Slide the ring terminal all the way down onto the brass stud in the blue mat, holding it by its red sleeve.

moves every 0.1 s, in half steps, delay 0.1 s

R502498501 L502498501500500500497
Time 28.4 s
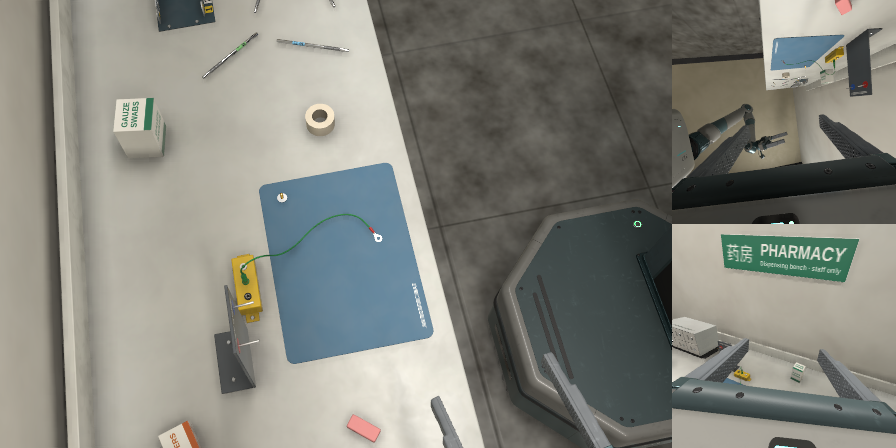C565 R496672427414522454453503588128e552721514 L537720302465516592407502465128e627761250

L501500507498502503500
L497502514493504508490
L489510535485508519500
L479516557477512533486
L470524586466520549500
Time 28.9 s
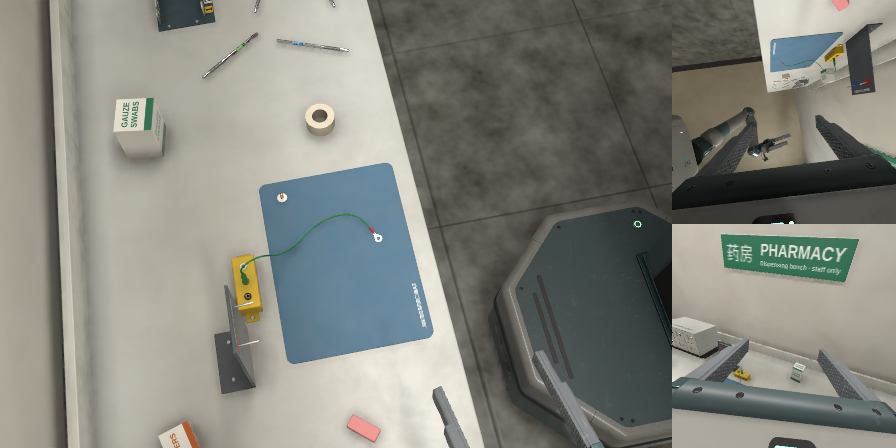C565 R496672427414522454453503588128e552721514 L536721305467518593406495467102e626761250

L459532610456528562486e409508548
L452536627448536572500e393502557
L448540634444540579487e384496564
L448542634444544581500e386490565
R504498500 L449546632443546582487
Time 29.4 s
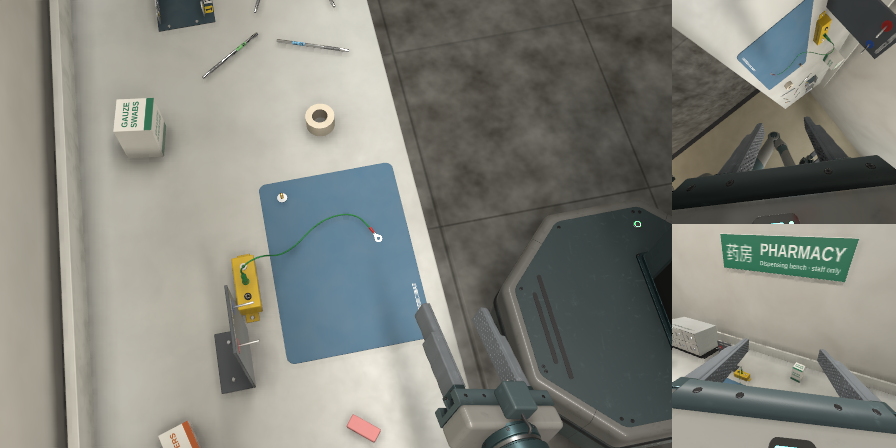C565 R496672427414522454453503588128e552721514 L527728327475534591415448496074e609762259

L450546626444550581500
L454548619444552581488
L455550610444554579500
L457552602444556579488
L459554594445558577500
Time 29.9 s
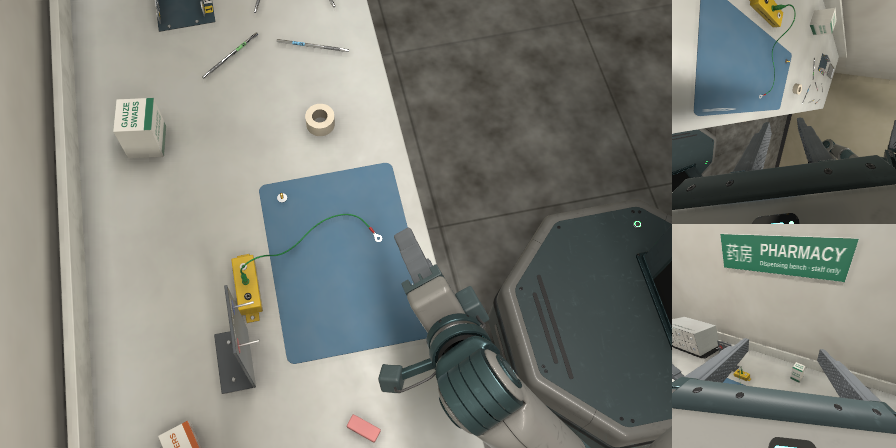C565 R496673428414522454453503588128e552721514 L517737351481556581461420546037e589758271

L462556584446560575493
L466560573446562573500
L471562564445564570500
L475564553445566570500
L478566543445566566500
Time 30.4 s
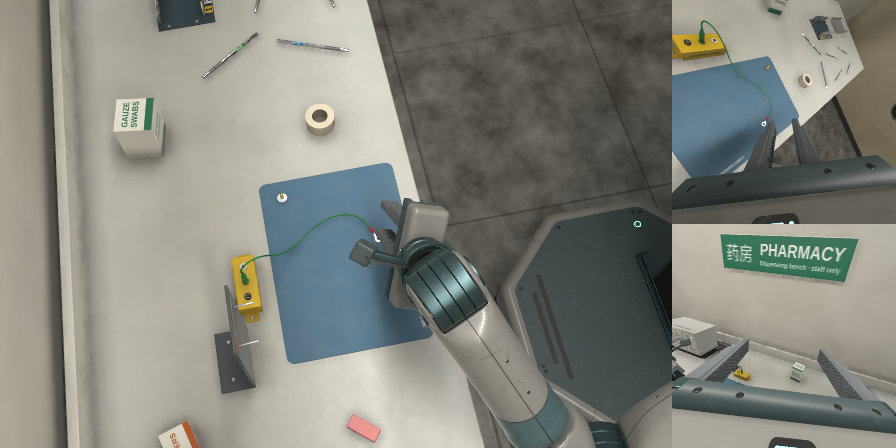C565 R496673428414522454453503588128e552721514 L509749367479574564525440576030e576752280

L481564530448564560500
L486560522452560553500
L491552511459552546500
L495542504466542536500
L498532499474532527500
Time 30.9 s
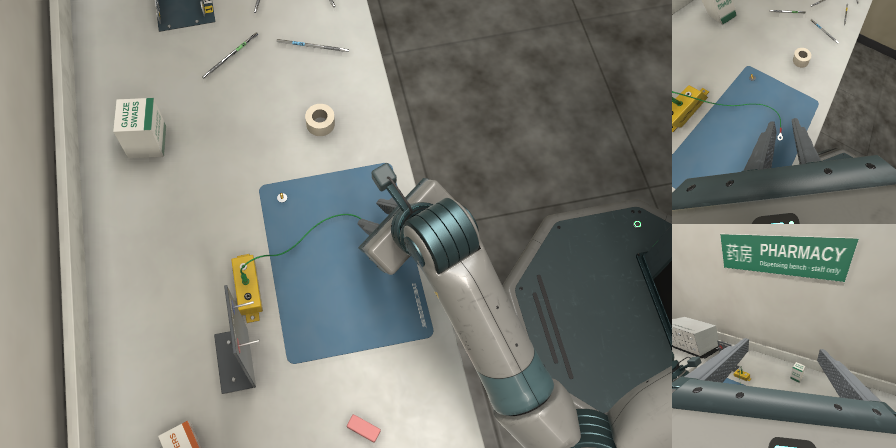C565 R496673428414522454453503588128e552721514 L505762373472583547571485568030e570747283

L499522497480522519500
L499512497489514512500
L501506498
hold
hold
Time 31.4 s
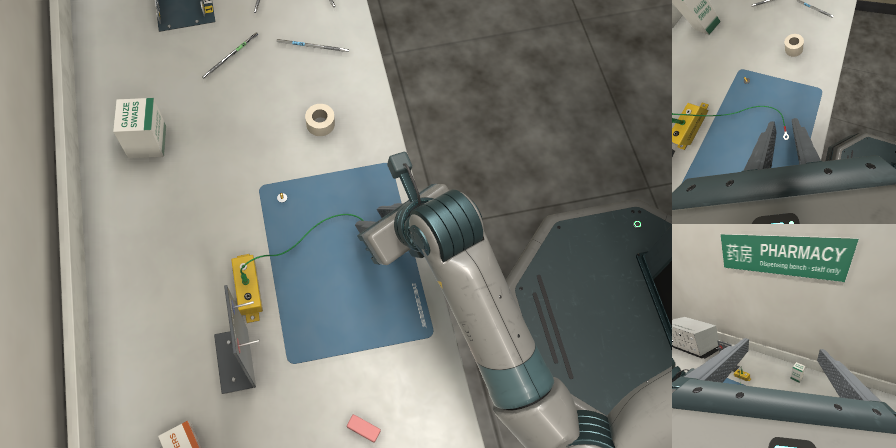C565 R496673428414522454453503588128e552721514 L505766373469585542581500559030e569745282

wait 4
L504496497
hold
hold
L504496497
hold
hold
L503498499500500500493
L502502501
L499508502500500500493
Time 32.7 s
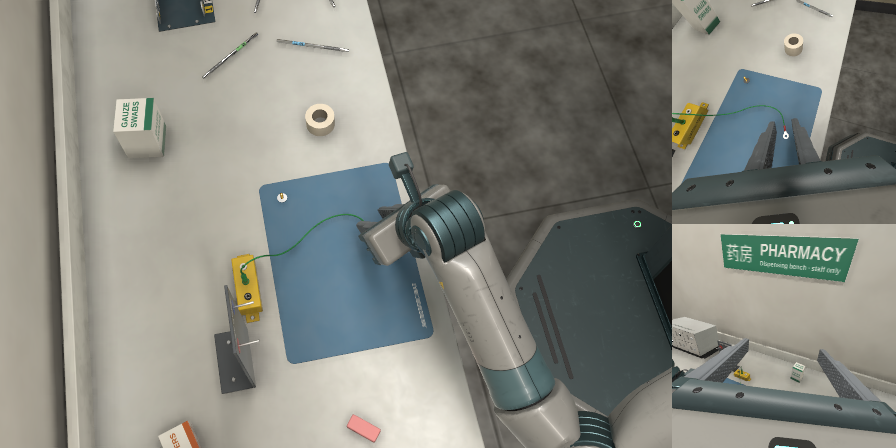C565 R496673428414522454453503588128e552721514 L505765373469585542581500559022e570745282

L497516505
L496522507
L496524507
L497524505
L498520503
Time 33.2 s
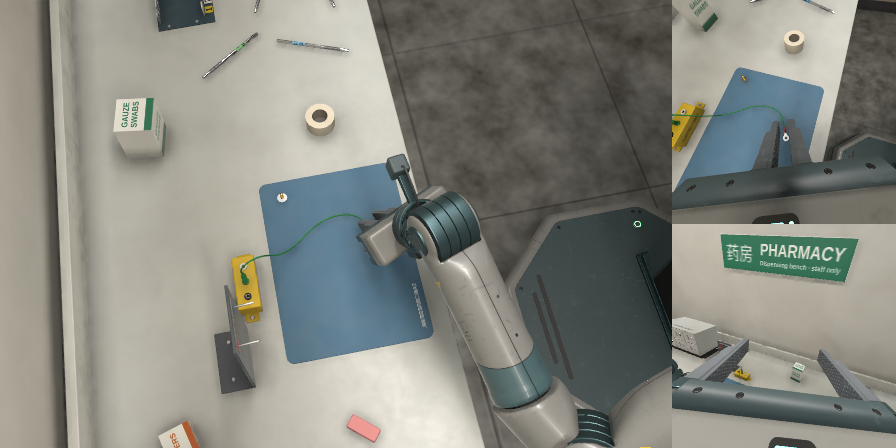C565 R496673428414522454453503588128e552721514 L504769374469585542581500559015e570747283

L499518502
L502512501
L503508499
hold
hold
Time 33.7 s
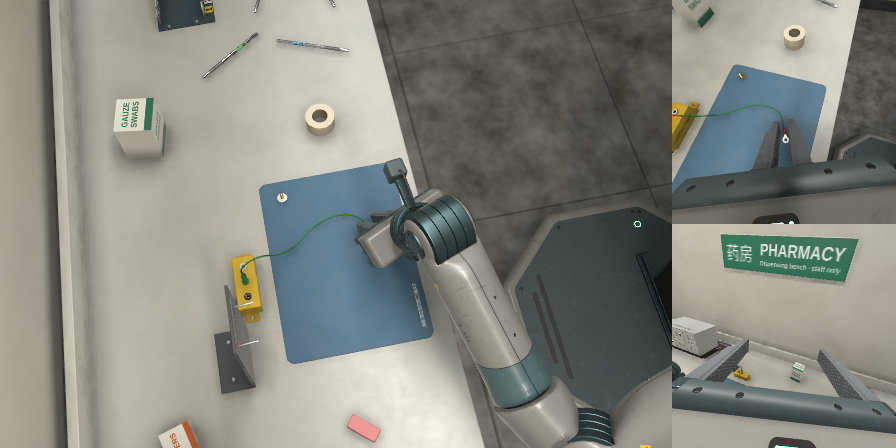C565 R496673428414522454453503588128e552721514 L504772375469585542581500559015e571748283

L501500498500500500484
hold
hold
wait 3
L500490500
L497478501500498500500
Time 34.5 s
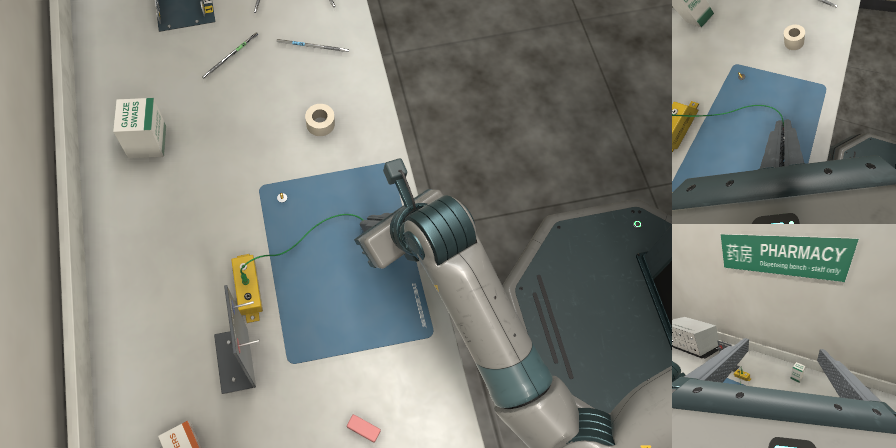C565 R496673428414522454453503588128e552721514 L504773375469585542581500559003e571748283

L480460507500490500500
L462448515498482499500
L432448528498472499500
L406454537498464499500
L391466544498458499500
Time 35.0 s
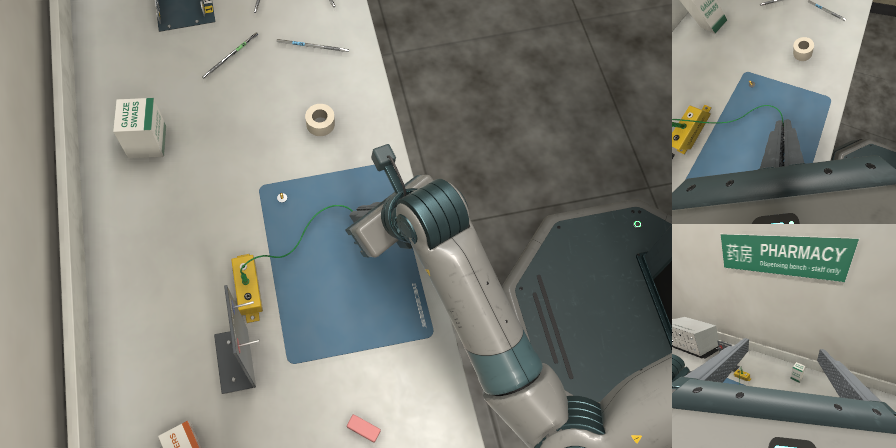C565 R496672428414522454453503588128e552721514 L498766377467586539576500565003e566744288

L382476547499454502500
L382486547498454503500
L386494544500454504500
L402504537502458505500
L419514530502464505500
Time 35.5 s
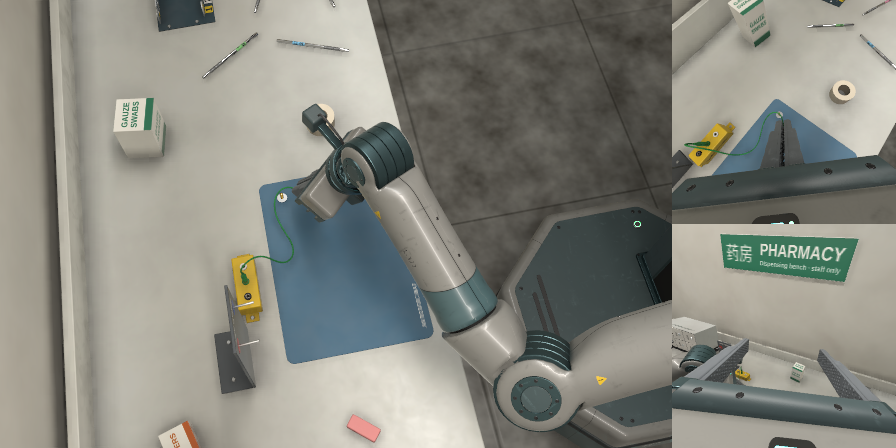C565 R496673428414522454453503588128e552721514 L476762386458586527554500584003e555736307

L445526520502476505500
L465530513
L485526503
L495518502
hold
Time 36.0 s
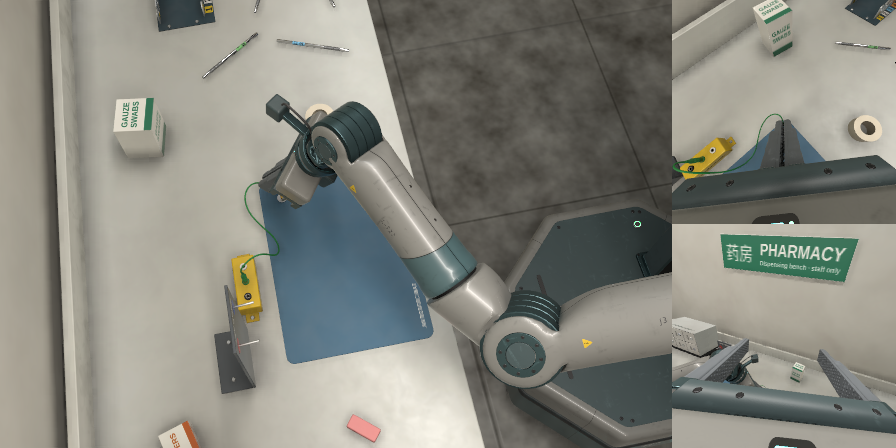C565 R496673428414522454453503588128e552721514 L464766390452585521539500592003e553735318

hold
L503500499
hold
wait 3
L504500497
L504502497
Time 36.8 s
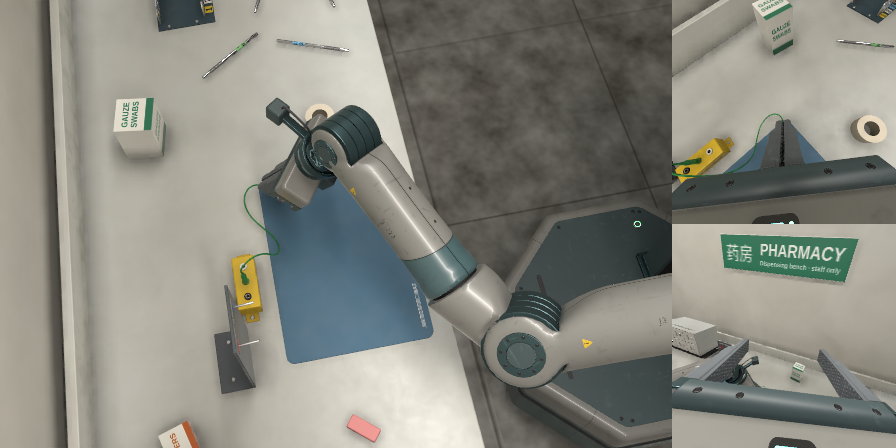C565 R496673428414522454453503588128e552721514 L464768390452585521539500592003e553736318

L504504497
hold
L503502499
hold
hold
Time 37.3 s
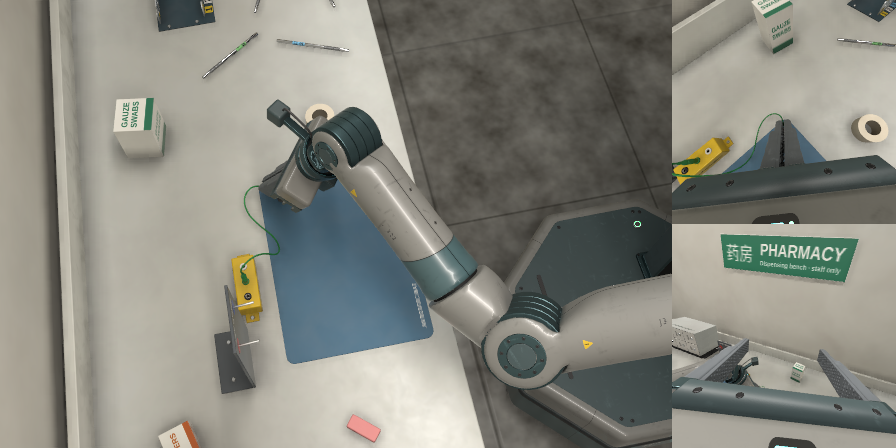C565 R496673428414522454453503588128e552721514 L464769390452585521539500592003e553736318

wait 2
L501500498
L501504498
L501508498
L503510499
L503510499
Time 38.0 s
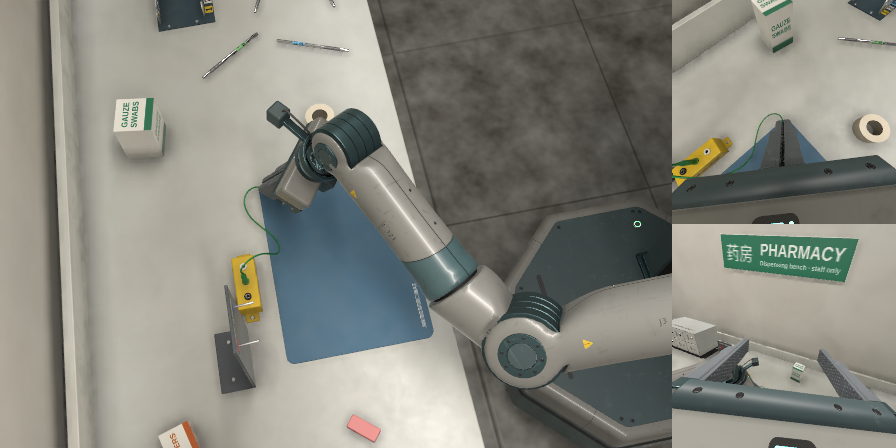C565 R496673428414522454453503588128e552721514 L464770390452585521539500592003e554737318

L503510499
L503508499
L503506499
hold
hold
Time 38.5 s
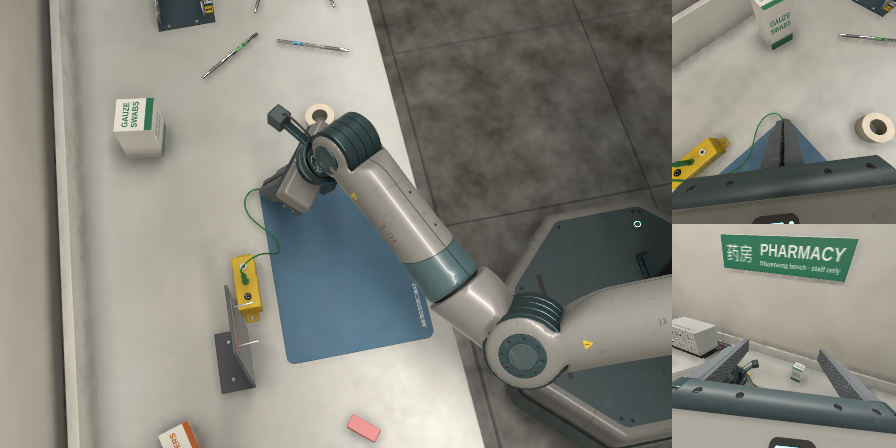C565 R496673428414522454453503588128e552721514 L464772390452585521539500592003e554738318

hold
L502498497500500500522
hold
hold
hold
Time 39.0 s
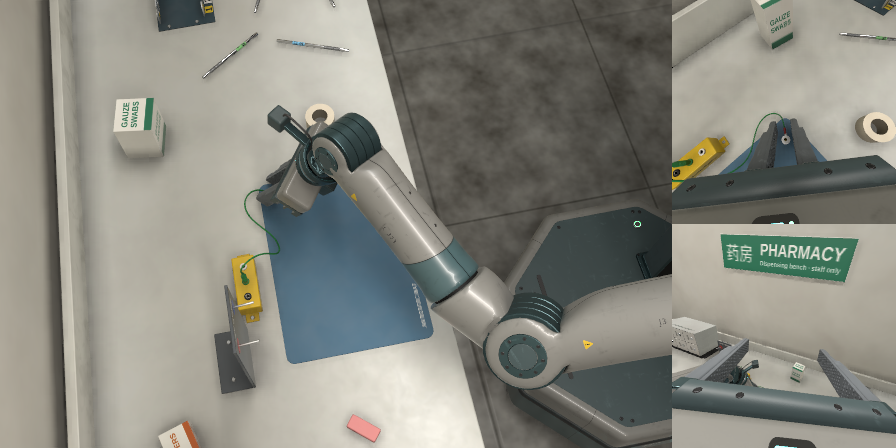C565 R496673428414522454453503588128e552721514 L464772390452585520539500592025e554738318

L503494499500500500503
L503486499
L505470498500500500508
L509452496
L520430493500500500513
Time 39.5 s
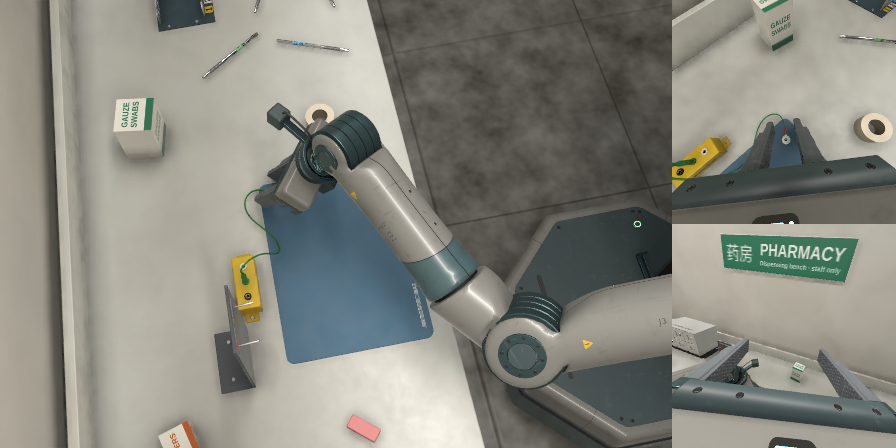C565 R496673428414522454453503588128e552721514 L464770390452585520539500592036e554737318

L534412489
L546406482500500500508
L555410480
L553426479500500500503
L544446483
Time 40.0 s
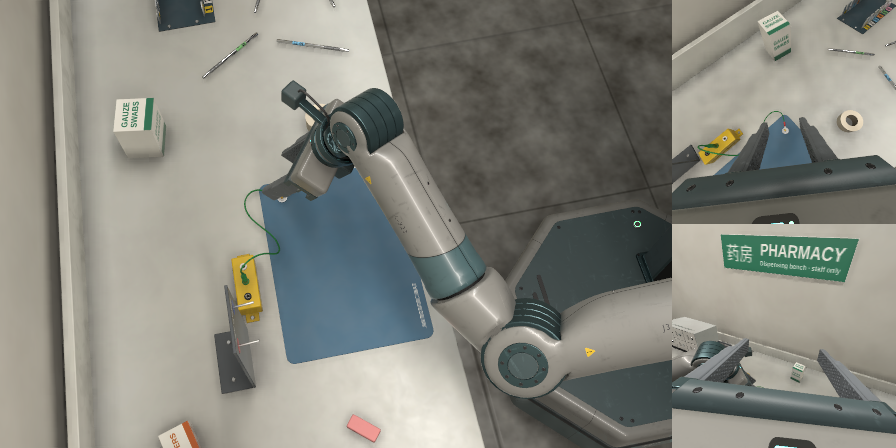C565 R496672428414522453453503588128e552721514 L471754388451585521539500592060e552733314

L530468487
hold
L507492495
hold
hold
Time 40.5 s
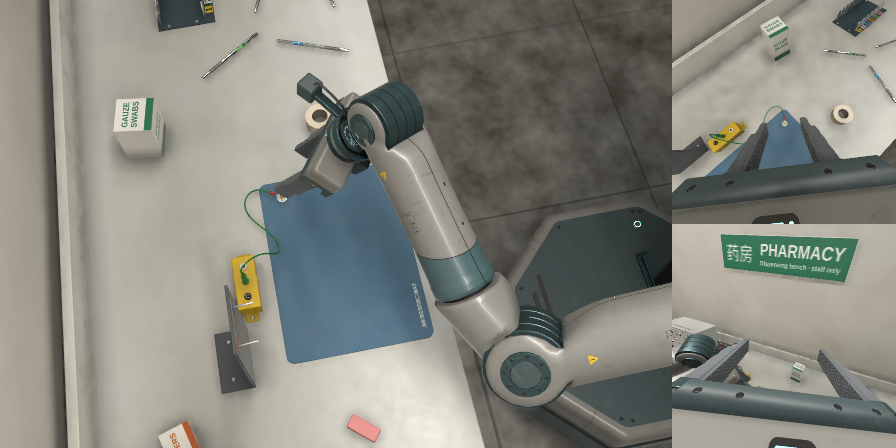C565 R496673428414522454453503588128e552721514 L475749386452585520539500592060e552732312

hold
hold
hold
hold
hold
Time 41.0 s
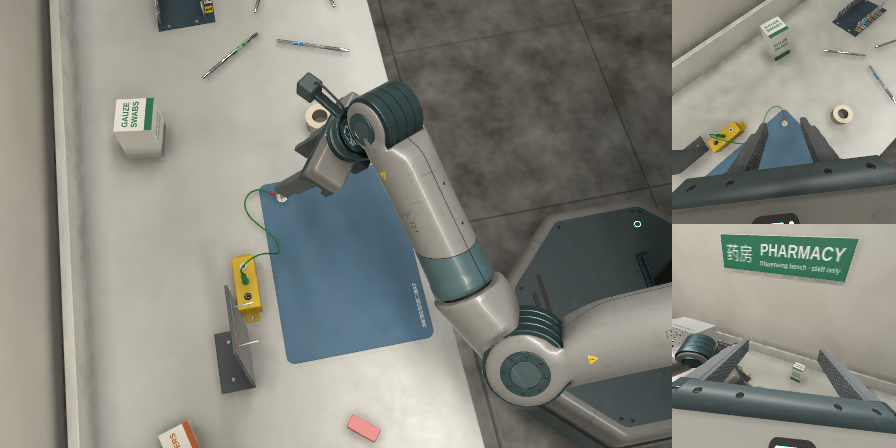C565 R496673428414522454453503588128e552721514 L475749386452585520539500592060e552732312

hold
hold
hold
hold
hold
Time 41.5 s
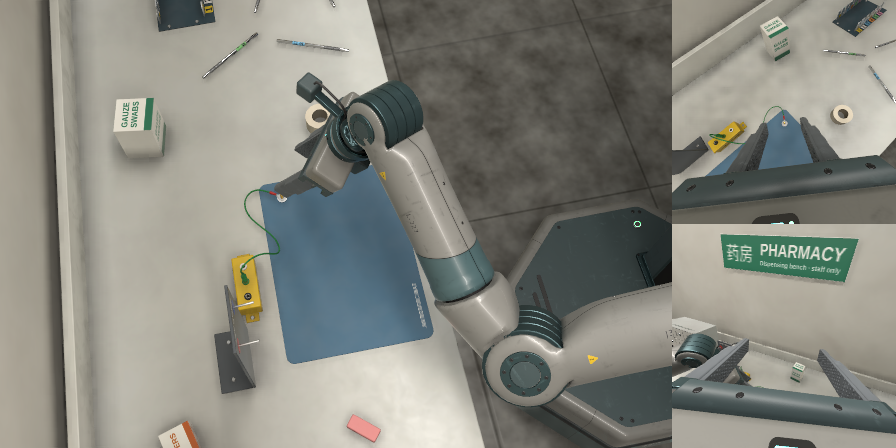C565 R496673428414522454453503588128e552721514 L475749386452585520539500592060e552732312

done
